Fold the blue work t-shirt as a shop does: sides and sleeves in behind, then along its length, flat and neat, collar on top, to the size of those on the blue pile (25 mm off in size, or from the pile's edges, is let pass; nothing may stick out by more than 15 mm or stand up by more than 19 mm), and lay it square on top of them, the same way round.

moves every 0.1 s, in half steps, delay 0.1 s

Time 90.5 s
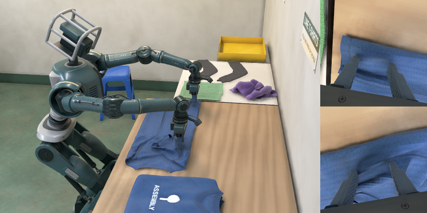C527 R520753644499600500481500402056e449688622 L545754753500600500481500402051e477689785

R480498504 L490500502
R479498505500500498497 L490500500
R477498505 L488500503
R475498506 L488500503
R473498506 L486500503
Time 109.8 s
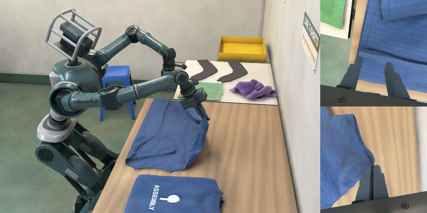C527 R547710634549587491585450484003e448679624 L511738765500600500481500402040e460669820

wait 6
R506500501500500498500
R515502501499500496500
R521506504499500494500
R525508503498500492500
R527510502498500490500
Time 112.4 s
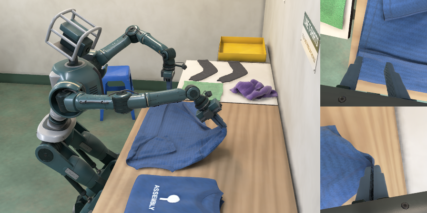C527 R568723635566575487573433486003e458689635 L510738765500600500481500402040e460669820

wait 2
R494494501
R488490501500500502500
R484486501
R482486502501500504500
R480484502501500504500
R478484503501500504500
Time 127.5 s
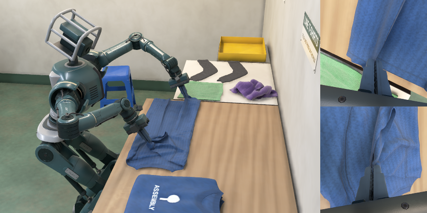C527 R484747646553584490583446484003e407695593 L534748764540591492410541515002e463681823

L500502502501504494500
L500502502
L500500500500500500500
hold
hold
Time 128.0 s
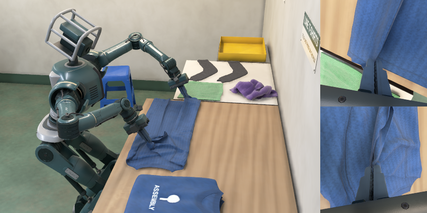C527 R484747646553584490583446484003e407695593 L535748764543590492412544517002e462681824

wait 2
R498502500500500498500 L498504500499500496500
R498506500 L496510499499500494500
R498510500 L492514500498500490500
R498512500 L492516500498500490500e493498508
R496512501500500498500 L492516500497500488500e493498508
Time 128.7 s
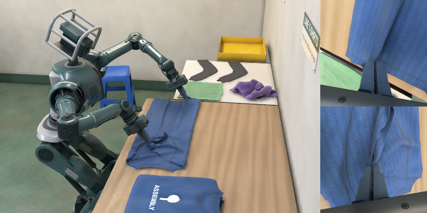C527 R484749646554584490582445484003e406695593 L533750764547588491414548516002e461682826

R496510501 L491514498499500488500e494500510
R498508500 L491512498500500490500e496510511
R498506500 L493512497498500492500e497508507
hold
R500502500
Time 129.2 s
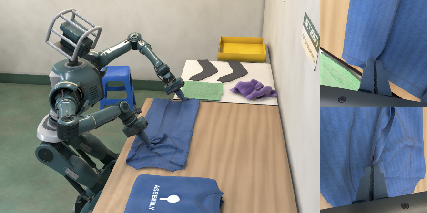C527 R483751646555583490582444484003e406696593 L531754764555583489418556516002e460682828

hold
hold
hold
R500500500501500504515 L500498500500500500514
R500500500501500506500 L498498500
hold
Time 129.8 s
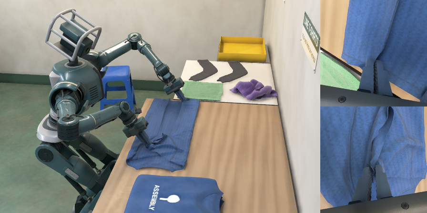C527 R483751646553584490583446484014e406696593 L531754764555583489418556516008e460682828

R498500500501500504500
R494502501502500508500 L494500501500500502500
R490502502501500514500 L488500503501500506500
R486502503502500520500e511486502 L486500503502500510500
R484502503505500523500e511484504 L484500503503500512500
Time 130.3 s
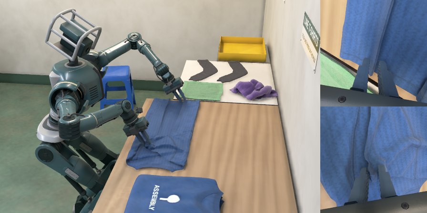C527 R482751646546588491587453484018e408695594 L530754764553585490417553516016e460682828

R480502504506500525500 L484500503503500512500
R479500505506500527500 L484500503503500514500
R475498506506500529500 L484498503503500514500
R472496504506500529503 L482498504503500516503
R479488505504502530500 L484494501504500518500
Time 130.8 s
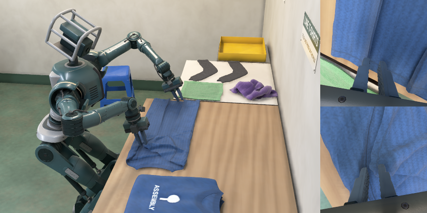C527 R476751647524597496595476481019e411692595 L526753765542590492411543517016e460681828

R487476505506506527504 L484488501504500518500
R493462506506512525500 L486484503504500518500
R495454507505516523500 L484482503502498518504
R503456512503518516500 L484480503501494516500
R508462517501520506504 L482482502501490514500
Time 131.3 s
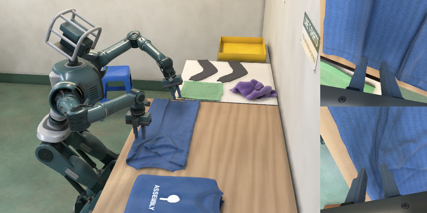C527 R473743649501600500596499472025e417688598 L522750766527596495405528517023e460679826

R513468524500522500500e522474516 L482482502501486512500
R519470529500522500500 L484482503501486512504
R526470535500522500500 L484480503501486512500
R529472541500522500503 L484480503501486512503
R535476546500520500500 L486482503501486512500
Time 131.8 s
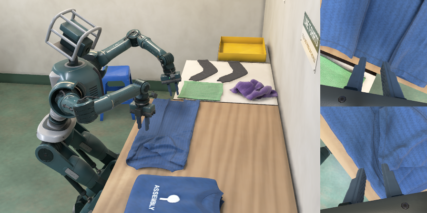C527 R478734656500600500589500454032e424682602 L517745766517599498402517505030e460677825

R537480549500520500500 L486482503501486512500
R540482553500520500500 L486482501500488510500e499486494
R543484554502518500500 L486480501500488510503e497484495
R543488554502516500500 L488482503500488510500
R544490554500516500503 L490484502500490508500
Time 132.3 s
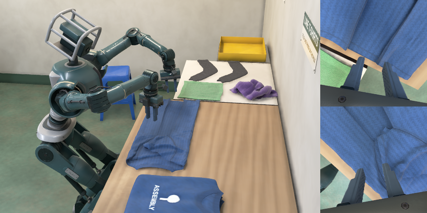C527 R488729669500600500579500439032e436676613 L514740767508600500401508493033e460674823

R544492552500514500500 L490484502500490508500
R541496548500514500503 L490484502500492508503
R536498545500512500500 L492486500501492506500
R533498540500510500500e525490542 L494490501501494504500
R520500524 L496494501
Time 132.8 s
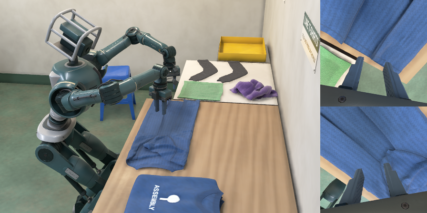C527 R499728682499600500571500430036e447674626 L511736767501600500401501485036e460672823

L498498500498498502500
hold
hold
R500498500
R500490500e500492498 L500492500e500490498
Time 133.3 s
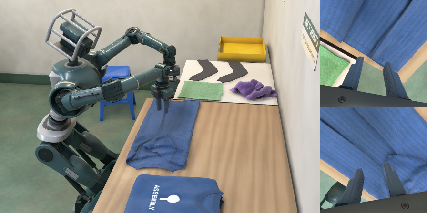C527 R500728684500600500570500429036e449673629 L511735767500600500401500484036e459672823

R500476500e500478498 L500478500e500476498
R500462500e498462498 L500460500e500462498
R500450500e498456498 L500450500e500456500
R500446500e498452500 L500446500e500454500
R500452500e498454498 L500452500e500454500
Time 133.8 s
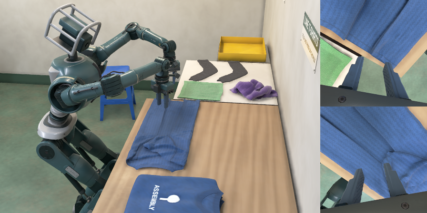C527 R500719684500600500570500429036e449666629 L511726767500600500401500484036e459665822

R500458500e500456498 L500456502e500456500
R500456500e500456498 L500456500e500454500
R500454500e500454498 L500454500e500454500
R500456500e500454498 L500456500e502454498
R500464500e500456498 L500464500e502458500
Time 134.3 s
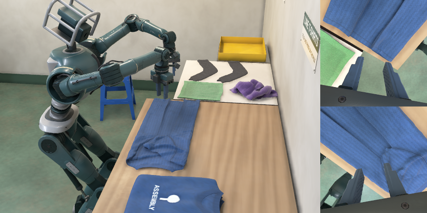C527 R500707684500600500570500429036e449654629 L511714767500600500401500484036e459653823

R500478500e500468498 L500478500e502468500
hold
hold
hold
hold
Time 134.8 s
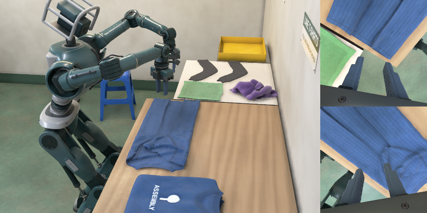C527 R500703684500600500570500429036e449648629 L511711767500600500401500484036e459647823

hold
B503501502
B514504509
B529508518
B543512526
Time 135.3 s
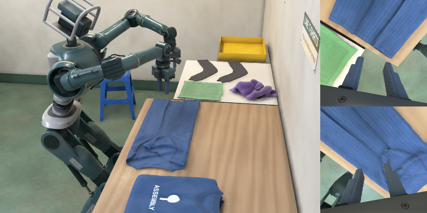C527 R504702687500600500571500430036e452648630 L513710770500600500402500482036e460647824

B551514530
B550514530
B542512526
B529509519
B513504509
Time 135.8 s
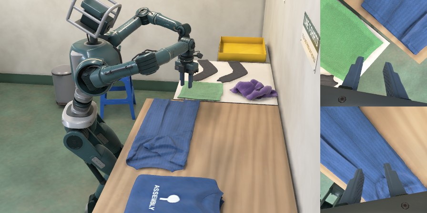C527 R532703704499600500578500437036e485648642 L533711788500600500404500473036e474647836

hold
hold
hold
hold
hold
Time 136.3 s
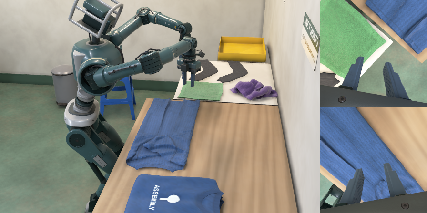C527 R533703706500600500578500438036e489648645 L534710789500600500404500472036e476647838

hold
R502500510500506500500 L491500498500494500500
R505502521500510500500 L485502495500490500500
R504504528500514500500 L478502494500486500500
R504506530500516500503 L476502493500484500503
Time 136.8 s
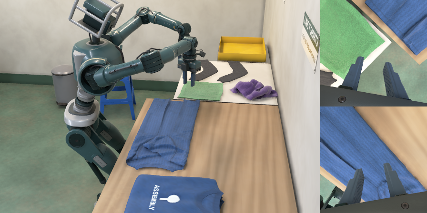C527 R534703708500600500575500434036e490648646 L532711789500600500405500467036e475647838

R505508534500518500500 L474504491500482500500
R506508536500518500500 L473506489500480500500
R507510540500520500500 L471508490500480502500
R507514540500522500500 L469510488500478502500
R509518541500524500500 L468514486500476500500
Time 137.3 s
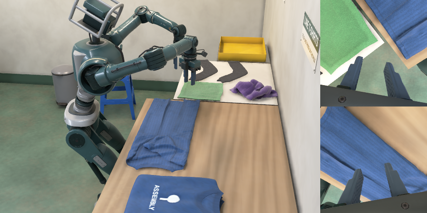C527 R536705718500600500563500422039e493648654 L525712786500600500412500452039e473645840

R507520543500524500503 L468516486500476500500
R508522545500524500500 L466518487500474500503
R508526545500526500500 L466520487500474500500
R508530545500528500500 L468522484500474500500e496492499
R506532546502528500500 L470524484498472500500e499494496
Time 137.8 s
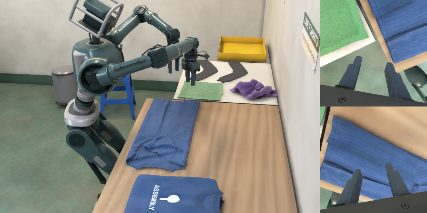C527 R538711729500600499544499410042e497650665 L516717783500600500426500433042e471645841

R506534546502526500500 L470526484500472502500e501494496
R507534543500526500503 L468528484500472502503
R507536543500528500500 L469528482500472500500
R505536542500528500500 L471530482500472500500
R505536542500526500500 L474530483500474500500
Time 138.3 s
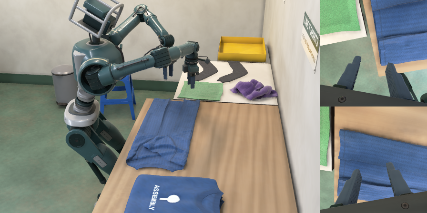C527 R539720741500600500520500402045e499654676 L508724778500600500445500416045e472644840

R505538540500524500500 L476530483500474500500
R506540538500522500500 L478532484500478500500
R506542536500520500500 L480536484500480502500e517514492
R505544534500518500500 L482538483498482500500e520528496
R503548532500516500500 L482540485498484500500e519524494
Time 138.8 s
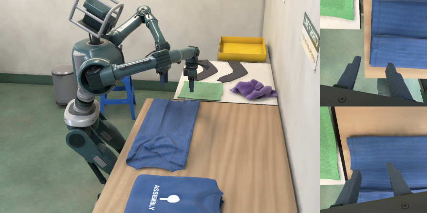C527 R541730751500600500500500400045e500661688 L502732774500600500464500407045e475645837

R502548528500516500500 L484542485500486500500e520516489
R502546526500514500500 L487542487500486500500
R503544524500514500500 L487540487500486500500
R503542522500512500500 L489536488500488500500e519526492
R502536518500510500500 L490532490500490500500e516536499
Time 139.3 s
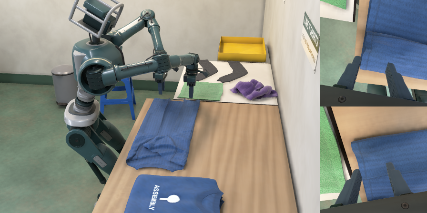C527 R541742758500600500486500401045e500669697 L499743770500600500476500403045e481650834

R500532516500508500500 L492528492500490500500e513532501
R500518510500506500500 L497516495
L500506498
hold
hold
R500506498 L500506500
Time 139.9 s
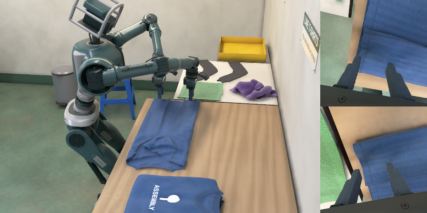C527 R541748760500600500481500402045e498674702 L497748769500600500481500402045e483656833

R500512498 L500512500
R500518498 L500518498
R500520498 L500520498
R499522496 L500524498
R499522496 L500524498
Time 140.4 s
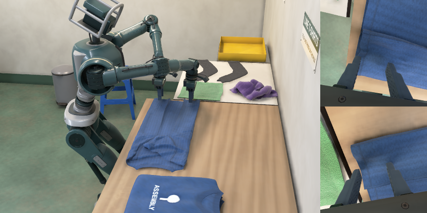C527 R541751760500600500481500402045e499676701 L497751768500600500481500402045e485658833

R499522496 L502524498
R499520496 L500522498
R501518496 L500520498
R502514498 L500516498e504516501
R500508498 Le501514504
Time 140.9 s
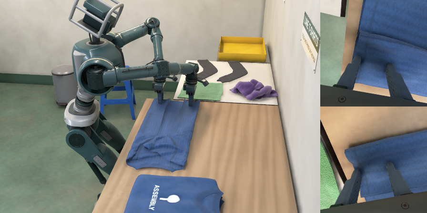C527 R541756759500600500482500402045e499679701 L497757768500600500481500402045e487661831

hold
hold
L500504500
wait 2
R500506498500500500496 L500506500498500500496
hold
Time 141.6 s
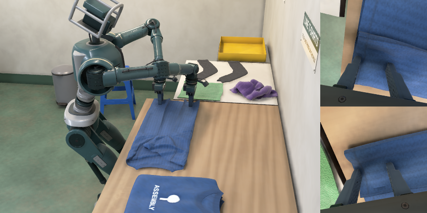C527 R541756759500600500482500402045e499679701 L497758768500600500481500402045e487663831

hold
hold
R500506500500500500496 L500506500500500502496
hold
hold
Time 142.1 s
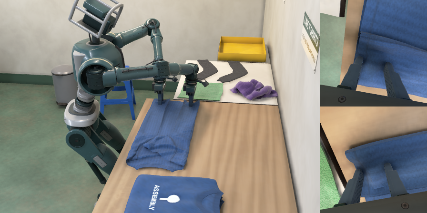C527 R541756759501600500481500402038e499679701 L497758768500600500481500402038e487663831

R500506500500500502495 L500506500498500500495
hold
hold
hold
R500506500500500500496 L500506500500500500496
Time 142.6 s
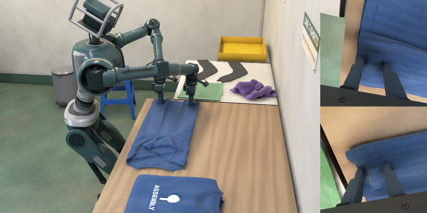C527 R541756759500600500481500402033e499679701 L497758768500600500481500402034e487663831

hold
hold
hold
R500506500500500500495 L500506500498500500495
hold
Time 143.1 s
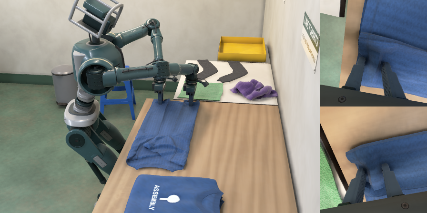C527 R541756759500600500481500402026e499679701 L497758768501600500481501402026e487663831

hold
hold
R500506500498500500496 L500506500500500502495
hold
hold
hold
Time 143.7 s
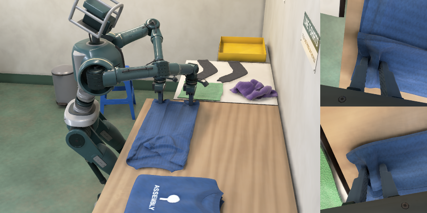C527 R541756759501600500481500402022e499679701 L497758768500600500481500402021e487663831

R500506500500500502495 L500506500498500500496
hold
L500504500500500500500
hold
R498506500500500500496 L500506500500500500495
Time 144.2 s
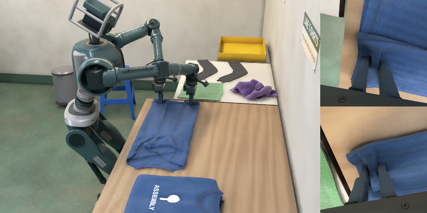C527 R541756759500600500481500402018e499679701 L497758768500600500481500402018e487663831

hold
hold
hold
R500506502500500500493 L498504502500500500494
hold
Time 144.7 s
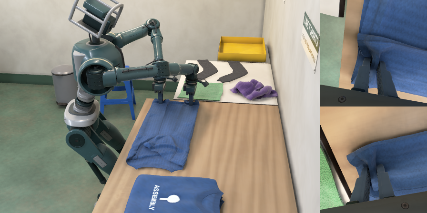C527 R541756759500600500481500402010e499679701 L497758768500600500481500402010e487663831

hold
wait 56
R498496500 L500496500
R498486498 L498486500
R500476498 L498474500
R500468498 L500468498500500500495
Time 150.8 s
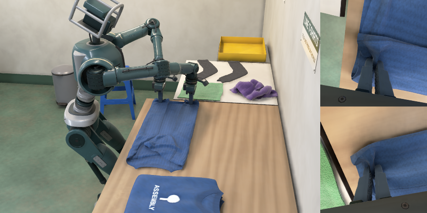C527 R541755758500600500481500402007e499678700 L497756768500600500481500402006e486662832

R500466498502500500500 L500466498
R500466498504500499500 L499466496502500500500
R499466496504500499500 L499466496504500501500
R499468494504500499500 L499468494506500501500
R499472494504500501500 L499472494506500499500
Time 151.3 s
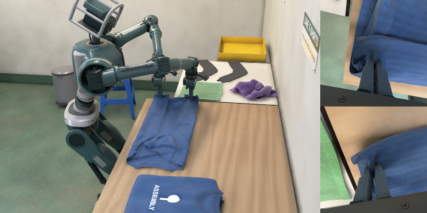C527 R541746758501600502481502402007e500672697 L497747767500600502481502402003e485658832

R499476496504500501500e501478485 L497476495504500499500e499478488
R499480496 L499482496
R499486496502500500500 L499486496502500500500
R500492498 L502492498
hold
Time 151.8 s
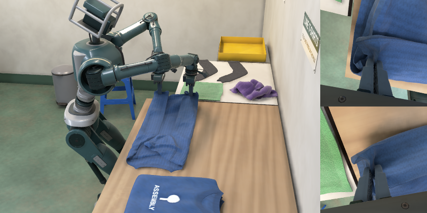C527 R541741756501600505481505402007e500667693 L497742766501600505481505402003e485653830

R500500500 L500500500
hold
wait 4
R500504502 L500504502
R501508504 L500510502
R501514504498500500500 L499514504498500500500
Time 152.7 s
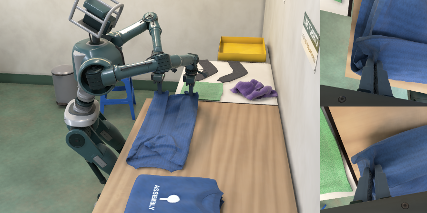C527 R541741756501600505481505402007e500667693 L497742766501600505481505402003e485653830

R501518506496500499500 L499516504496500501500
R501522506496500499500 L497520507496500501500
R501524506496500501500 L497524507496500501500
R501526504496500501500 L497526507496500501500
R501526504496500501500 L497528507496500501500
